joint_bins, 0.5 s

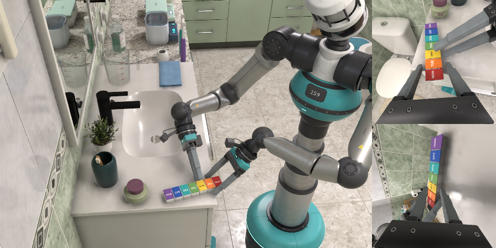R joints 7 29 7 98 -104 78 32, 440 -187 911, 43 70 -57, -30 -49 -82, 32. L joints 57 12 -91 102 -165 69 67, 422 -143 893, 61 -37 -70, -52 -85 -1, 61. Torso joints 287. Camera 1097 319 1868, -57 -49 -66, -65 76 0

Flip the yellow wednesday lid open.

128 128 128 128 128 128 127 101 132 128 123 128 129 128 133 101 128
